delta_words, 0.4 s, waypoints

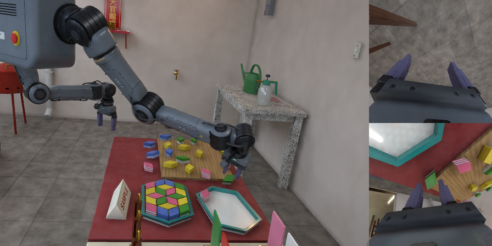R 238 522 1091, 0 89 45, -88 -22 43, 40. L -374 577 1644, 0 100 0, -83 0 56, 94. Base. Camera 1340, 3 30 95, 99 -11 0

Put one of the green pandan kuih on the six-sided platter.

R left 1 down 24 away 12 tipaway 1 cw 1 L right 0 B500500500
